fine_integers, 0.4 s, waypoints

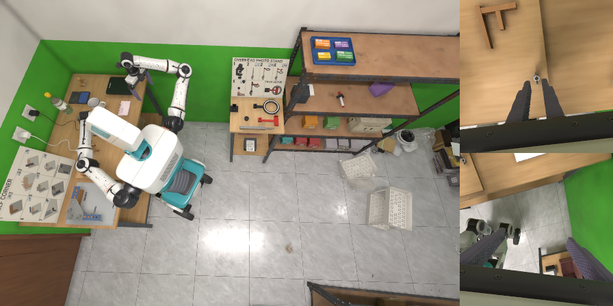R 350 -381 296, 0 0 -100, 0 -100 0, 128. L 529 -61 75, -1 1 -100, 39 -92 -1, 23. Base. Camera -484 158 1425, 14 -32 -94, -91 -42 1
34950,-38058,29602,31415,-7,-2,12800,52931,-6123,7466,-30717,-6268,90,2270,0,0,0

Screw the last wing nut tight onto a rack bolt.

34948,-38035,29605,31421,-7,1,12800,53018,-6139,3777,-30780,-6290,19,2271,2,0,0
